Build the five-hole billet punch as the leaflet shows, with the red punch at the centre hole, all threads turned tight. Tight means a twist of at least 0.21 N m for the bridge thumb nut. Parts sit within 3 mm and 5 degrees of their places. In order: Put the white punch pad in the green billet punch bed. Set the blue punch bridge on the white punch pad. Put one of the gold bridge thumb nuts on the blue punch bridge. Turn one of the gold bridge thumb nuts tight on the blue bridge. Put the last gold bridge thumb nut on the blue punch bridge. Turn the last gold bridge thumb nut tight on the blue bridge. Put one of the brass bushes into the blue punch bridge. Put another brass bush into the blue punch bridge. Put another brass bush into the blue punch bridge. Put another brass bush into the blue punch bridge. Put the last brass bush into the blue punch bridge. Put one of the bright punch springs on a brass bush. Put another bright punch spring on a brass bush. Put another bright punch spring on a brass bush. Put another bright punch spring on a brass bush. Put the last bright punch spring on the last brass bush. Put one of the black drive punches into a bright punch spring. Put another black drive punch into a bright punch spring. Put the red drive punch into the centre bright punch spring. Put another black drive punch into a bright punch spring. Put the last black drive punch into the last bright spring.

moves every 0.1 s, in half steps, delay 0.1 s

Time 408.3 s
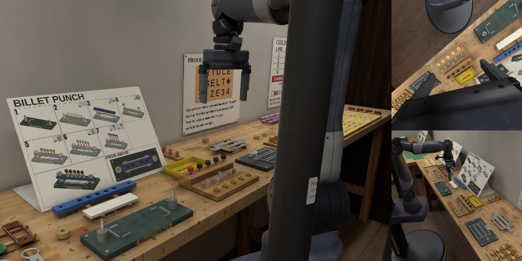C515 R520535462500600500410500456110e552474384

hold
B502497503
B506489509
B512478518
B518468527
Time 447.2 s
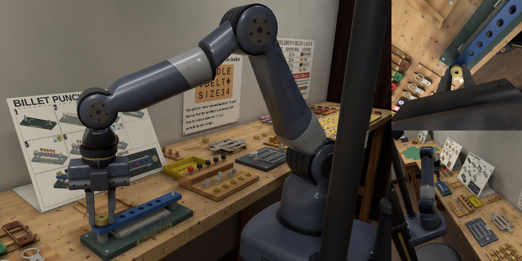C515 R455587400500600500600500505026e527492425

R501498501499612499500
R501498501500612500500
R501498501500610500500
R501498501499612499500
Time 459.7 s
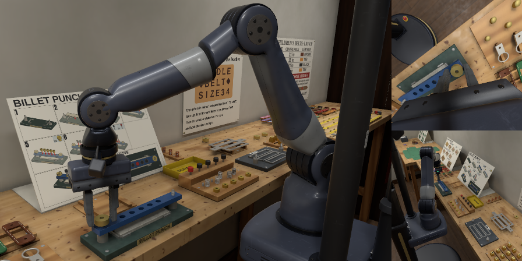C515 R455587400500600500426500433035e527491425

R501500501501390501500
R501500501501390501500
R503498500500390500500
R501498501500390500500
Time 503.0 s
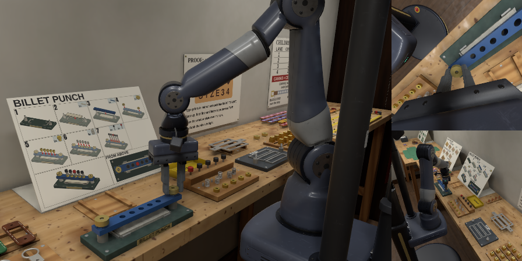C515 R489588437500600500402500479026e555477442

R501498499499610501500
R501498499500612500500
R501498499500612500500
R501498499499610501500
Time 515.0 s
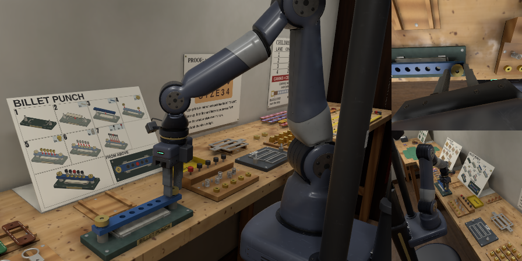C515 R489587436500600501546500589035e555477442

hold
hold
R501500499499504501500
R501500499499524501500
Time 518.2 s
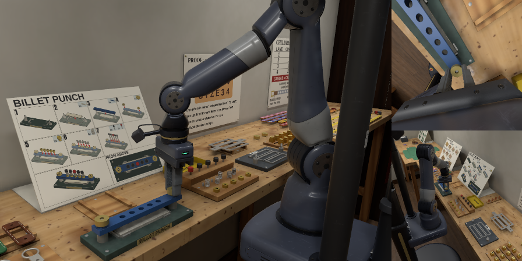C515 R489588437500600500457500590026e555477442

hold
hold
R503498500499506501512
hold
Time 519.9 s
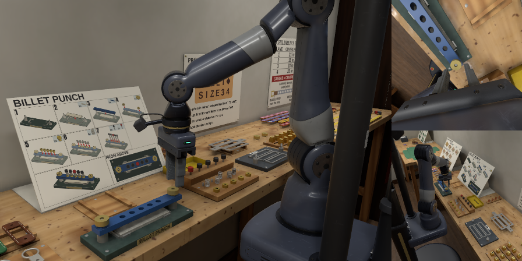C515 R491580438500600500439500579033e563475443

R527506524500404500500
R527508524500404500500
R528508523500406500500
R528508523500406500500
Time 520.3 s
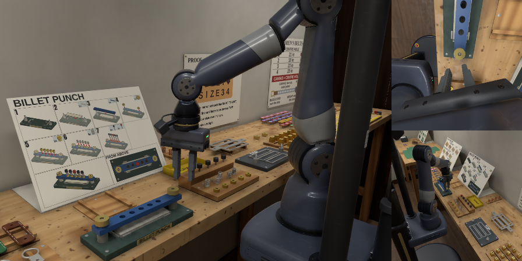C515 R497581443500600499402500520027e567475444

R527508524500404500500
R527508524503404500500
R528508523503404500500
R529506524500404500500
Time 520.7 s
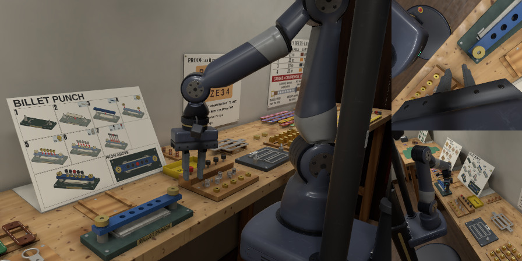C515 R503583448500600500414500450027e571474444

R527506524500406500500
R527508524500404500500
R527508524500406500500
R528508523501404499500
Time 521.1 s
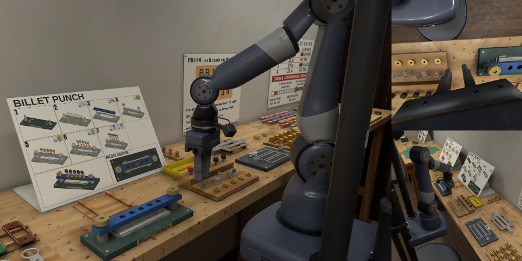C515 R509585453500600499468499405027e574474444

R528508523503404500500
R527508524501406501500
R525508523500410500500
R522512520501416499500
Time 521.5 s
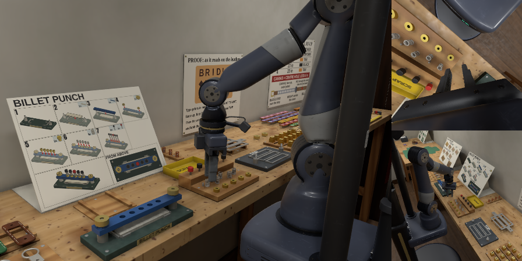C515 R514587458500600500538500407027e577474443

R518518516501434499500
R513520509500458500500
R506514505500480500500
R503504503
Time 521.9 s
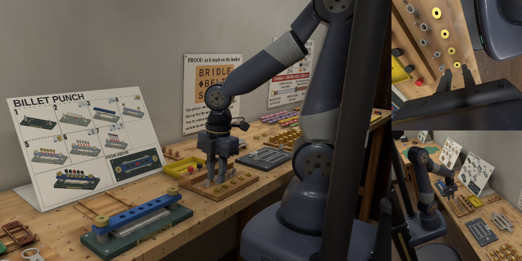C515 R518591461500600500573500432027e576474444

hold
hold
hold
hold
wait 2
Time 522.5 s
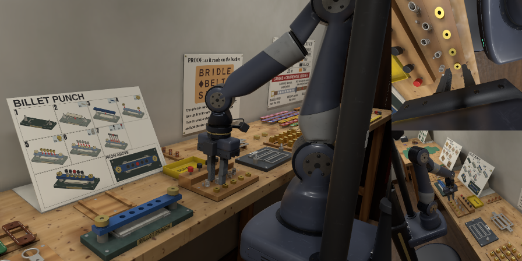C515 R518591461501600500573500432027e576474444

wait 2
R501516499
R503530497499500501500
R503530500
R501522501
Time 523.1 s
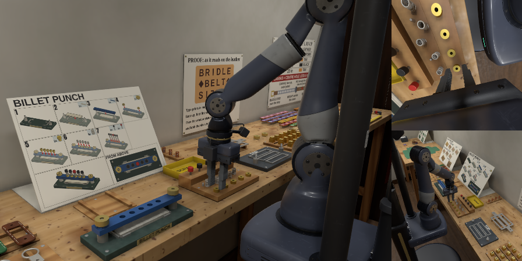C515 R518596461500600500573500432027e572474445

R501512501
R500504500
hold
hold
R501500501500500500473
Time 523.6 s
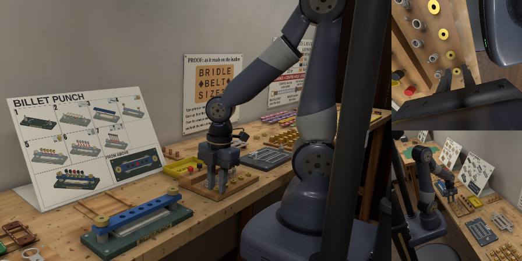C515 R518598461500600500573500432027e570475446

hold
hold
hold
R500496500
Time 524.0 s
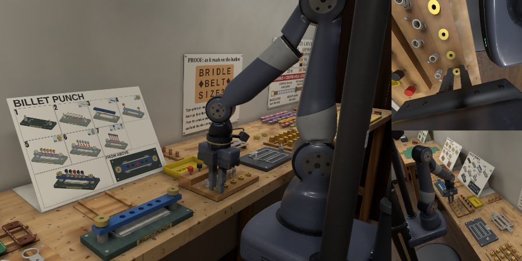C515 R518598461500600500573500432017e570475446

R500480500
R499458499
R487438488
R473428473
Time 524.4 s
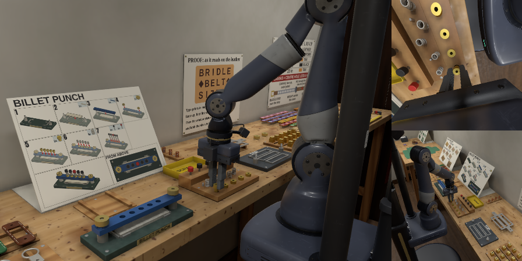C515 R518591460500600500573500432017e577474444

R453442454
R435464438
R426484430
R424492425
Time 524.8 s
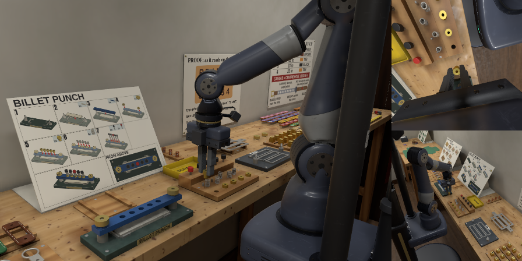C515 R506580449500600501573500432017e573474444

R423494424
R423492424
R425492428
R425494428
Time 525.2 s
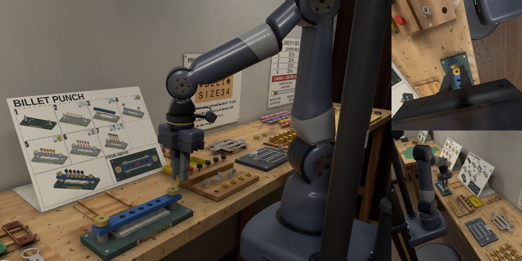C515 R489578433501600501573500432017e558476441

R425494428
R426494427
R430500431
R435508438
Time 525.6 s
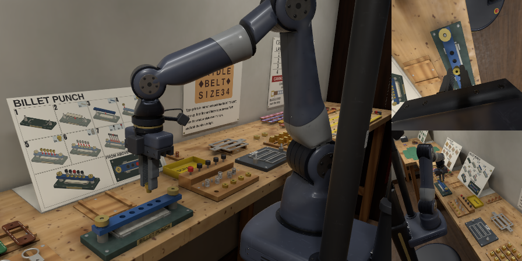C515 R472577417500600500573500432017e543481434

R454518455
R476524476
R493516493
R499506499
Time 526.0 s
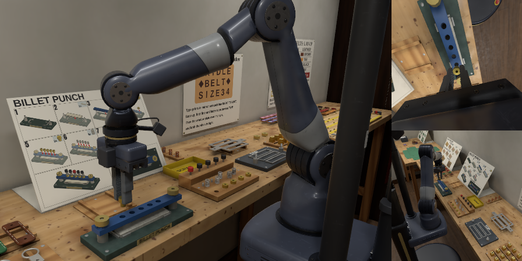C515 R464581409500600500573500432017e536485431

R501500501
hold
hold
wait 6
R503512503
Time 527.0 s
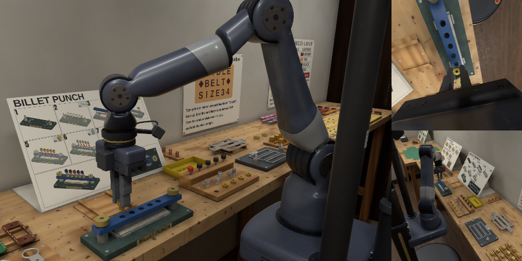C515 R463582409500600500573500432017e536485431

R503524506
R503526506
R503520503
R503516500
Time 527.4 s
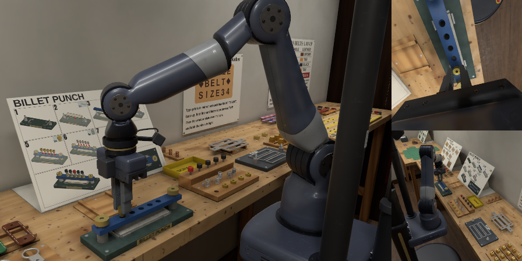C515 R464587409500600500573500432017e534486430

R501516501
R501510501
hold
hold
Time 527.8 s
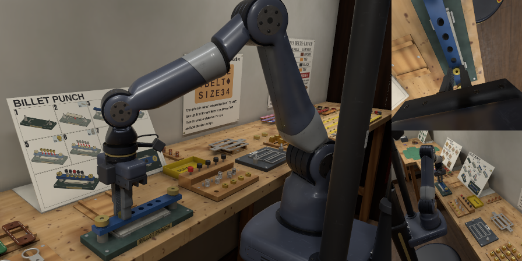C515 R464589409500600500573500432017e533487430

R501500501500500500510
hold
hold
hold
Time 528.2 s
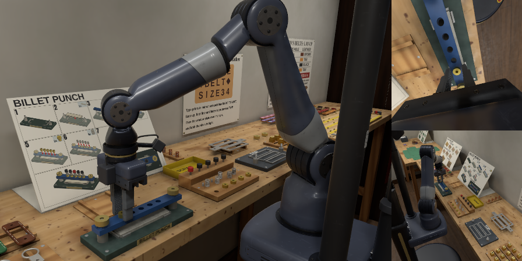C515 R464589409500600500573500432027e533487430

R503490500
R503478500
R512466511
R530460530500502500500
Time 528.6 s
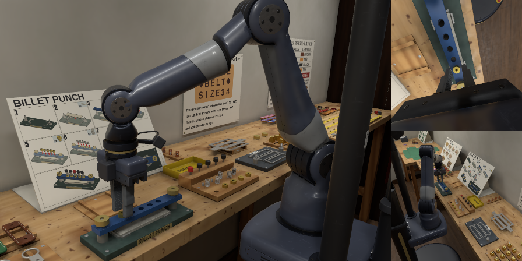C515 R464585410500600500573500432027e535485431

R550468549500504500500
R565488562500504500500
R571500570500506500500
R573504572500506500500
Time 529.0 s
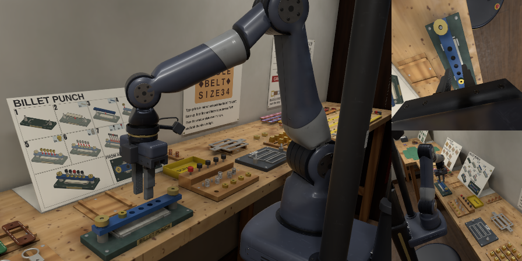C515 R477582422500600500571500430027e548479437

R574504570500506500500
R574504570500506500500
R574504573501506499500
R573504572501506499500
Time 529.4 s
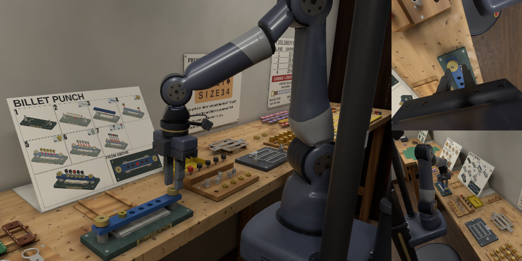C515 R493583438500600499568500426027e562475443

R573504572503506500500
R573504572503506500500
R573506572500506500500
R573506572500506500500
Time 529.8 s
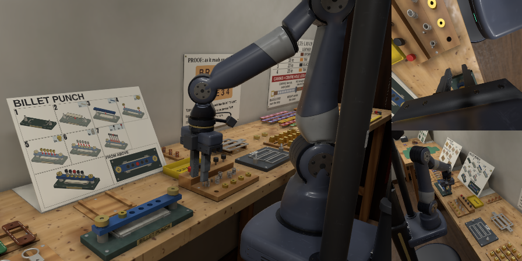C515 R509584453499600499564500423027e576474444

R570508569501504499500
R565516565501504499500
R552524553501504499500
R531528531
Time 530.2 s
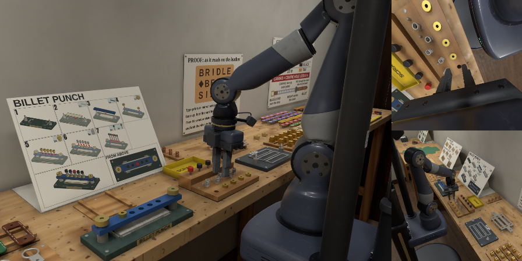C515 R523588466499600499561500421027e582474441

R513522515
R505512507
hold
hold
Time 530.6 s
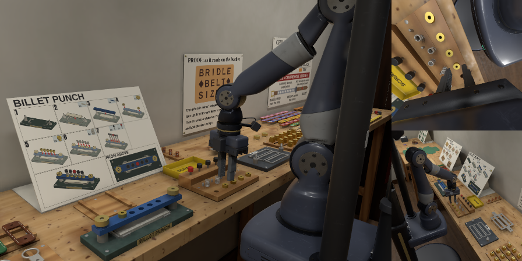C515 R525591468500600500561500421027e580474442

hold
hold
hold
R499500501
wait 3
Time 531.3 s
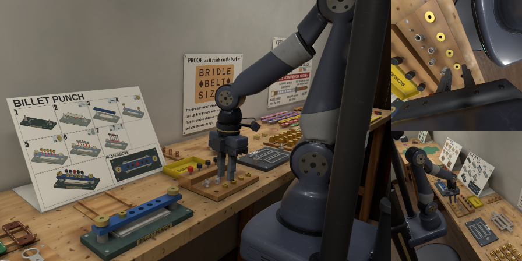C515 R525591468500600500561500421027e580474442

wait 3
R501516501500502500500
R503530500
R501530499501502499500
R501522499
R500512500
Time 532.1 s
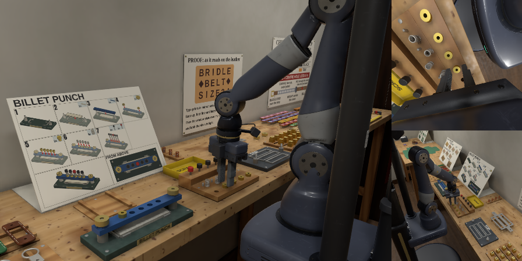C515 R525597468501600500560500420027e574474445

R501504501
hold
R501500501
R500500500500500500473
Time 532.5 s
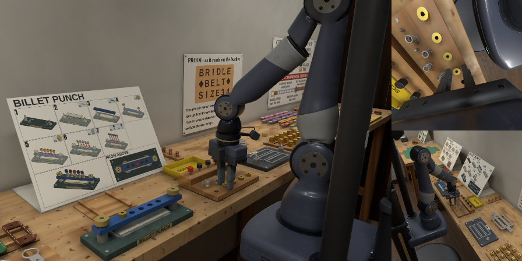C515 R525598468500600500560500420027e573474445

hold
hold
R501500501
R501496501
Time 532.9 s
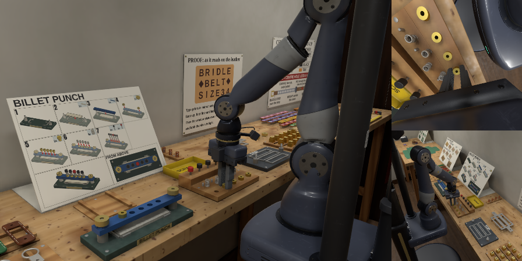C515 R525598468501600500560500420016e573474445

R501480501
R499458499
R485436486
R469428472500496500500
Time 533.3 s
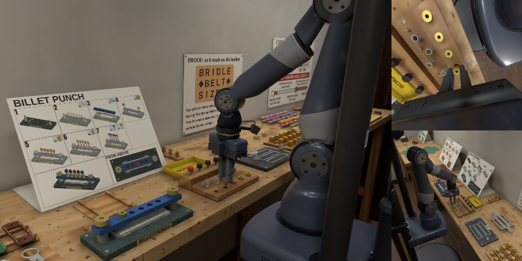C515 R524589467500600501560500420016e581474442

R448444450499494501500
R433470434499494501500
R423486427499494499500
R420494424499492499500
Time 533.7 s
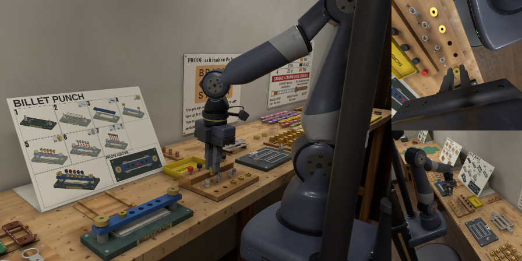C515 R510581454501600501564501423016e578474443

R423496424499492501500
R422496423499494501500
R422496426497494500500
R422498426497492500500
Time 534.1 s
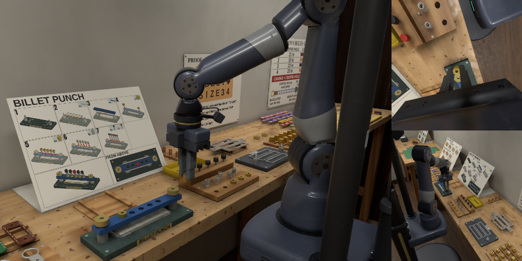C515 R493580438501600501568500426016e563475442

R423496424499492501500
R425496425499494501500
R425498428499494501500
R432502435499494501500
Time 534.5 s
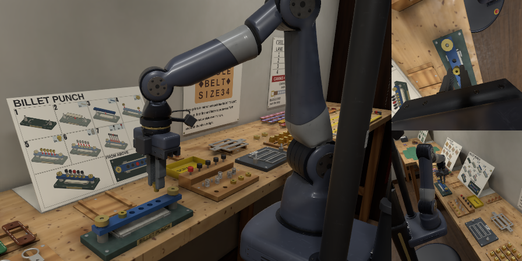C515 R476579421500600501571500430016e548479437

R450510451499496501500
R469516469499496501500
R487512488
R497504497
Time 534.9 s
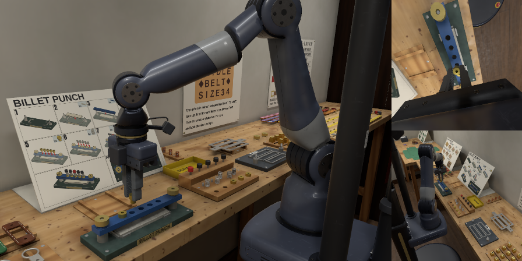C515 R468581414500600501573500432016e540483433

R501500501
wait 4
R503498503
hold
hold
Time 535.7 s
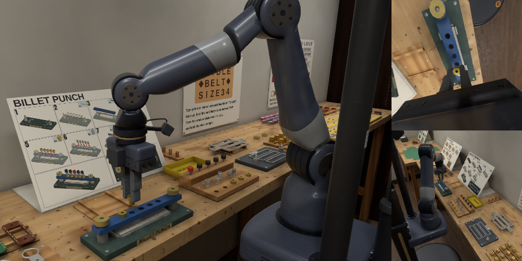C515 R468581414500600500573500432016e540483433

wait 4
R503514500
R501528499
R501528499
R501520501
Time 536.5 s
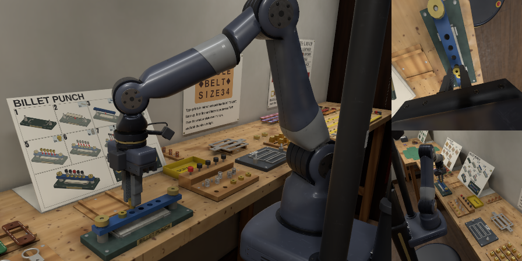C515 R468585414500600500573500432016e538484432

R501516501
R501516501
R501510501
hold
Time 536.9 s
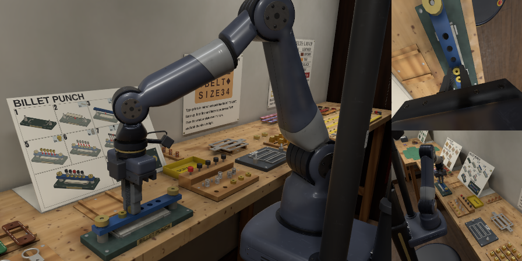C515 R468589414500600500573500432016e536485432

hold
R501500501500500500510
hold
hold
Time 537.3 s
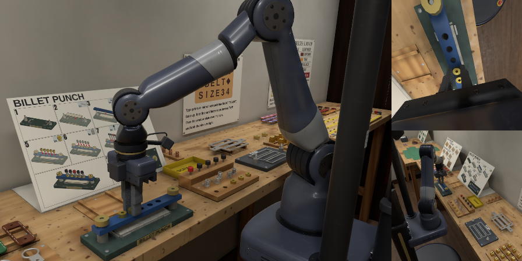C515 R468589414500600500573500432026e536485432

hold
R501490501
R501478501
R512468511
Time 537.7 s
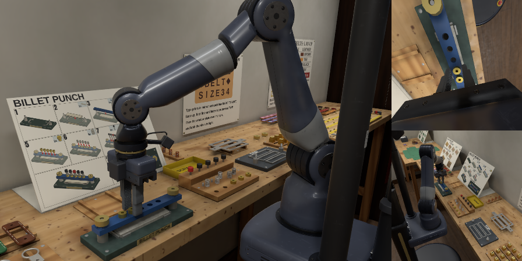C515 R468587414500600500573500432026e537484432

R532464530
R553470551
R568488565
R573502572
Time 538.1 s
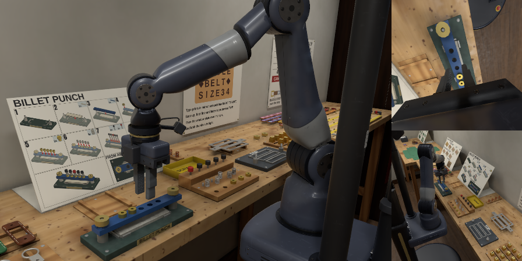C515 R478582423500600500573500432026e549479438

R574508573
R574508573
R576508575
R575506575
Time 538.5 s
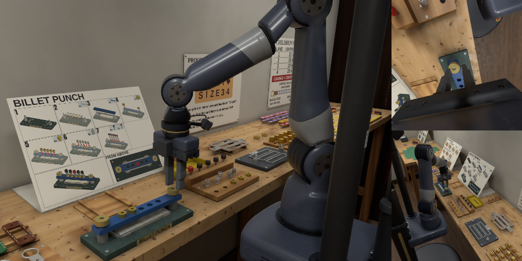C515 R494584439500600500573500432026e562475443

R574506573
R575508575
R575508575
R574508573
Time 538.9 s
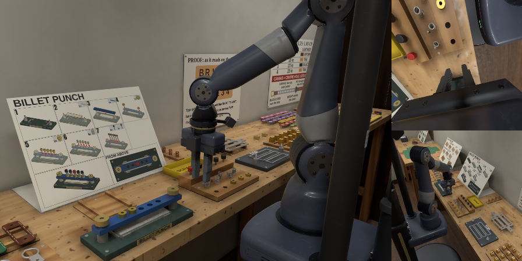C515 R511586455500600500573500432026e575474444

R575508575
R573508572
R568510571
R555514558
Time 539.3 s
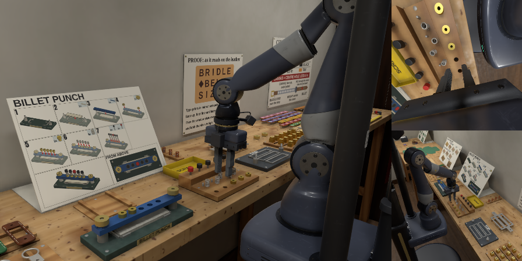C515 R526588470499600499573500432026e583474440

R539520541
R521518522
R508508510
hold
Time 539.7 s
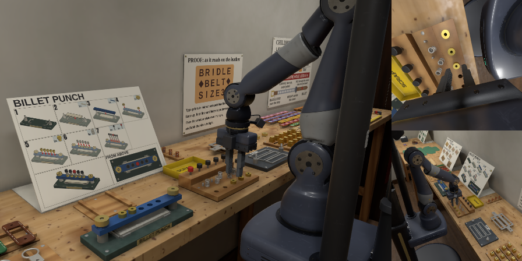C515 R532591475500600500573500432026e582474440

hold
hold
hold
hold
R500500500
hold
hold
R500500500
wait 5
R500516503
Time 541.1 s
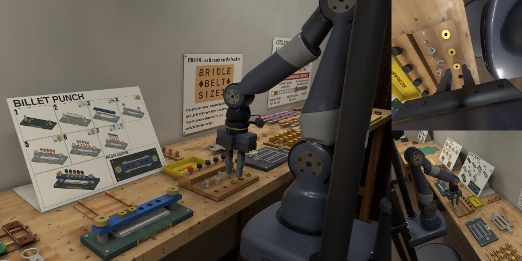C515 R532591475500600500573500432026e582474440

R500532503
R500530500
R501522499
R501512499500498500500
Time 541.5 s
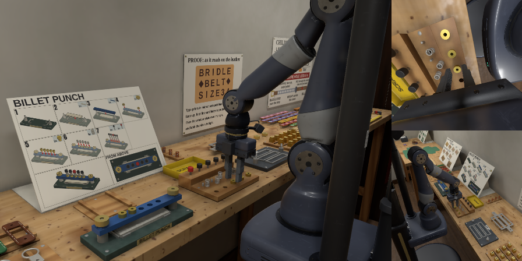C515 R531596475500600500573500432026e576474444

R501506501
hold
hold
R500498500500500500474
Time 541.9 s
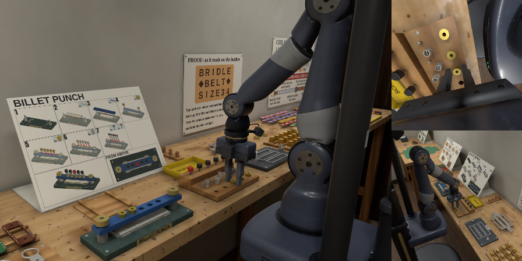C515 R532598475500600500574500433026e575474445

hold
hold
hold
R500496500
